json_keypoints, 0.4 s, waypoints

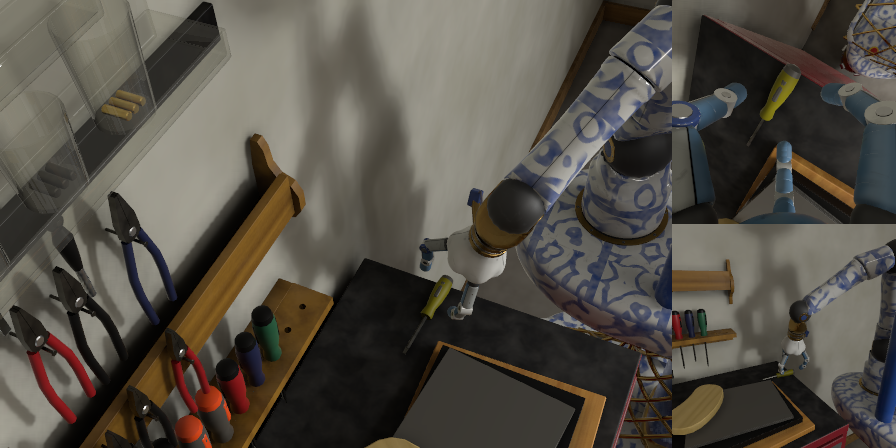R 254 324 64, 35 -6 -93, -93 5 -36, 80, tips 0 -48 147, 41 24 147, -41 24 147. Camera -10 1048 1118, 35 -55 -76, -89 -45 -9
{"arm": {"points": [211.8, 331.0, 176.5, 300.7, 321.3, 82.2, 207.4, 326.6, 46.7], "thumb": [0.0, -48.1, 146.8], "index": [41.4, 24.0, 146.5], "middle": [-41.4, 24.0, 146.5]}}

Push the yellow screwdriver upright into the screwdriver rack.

{"arm": {"points": [217.1, 331.4, 159.8, 300.6, 322.0, 63.4, 218.0, 326.8, 32.0], "thumb": [0.0, -41.6, 146.8], "index": [36.3, 20.7, 146.5], "middle": [-36.3, 20.7, 146.5]}}
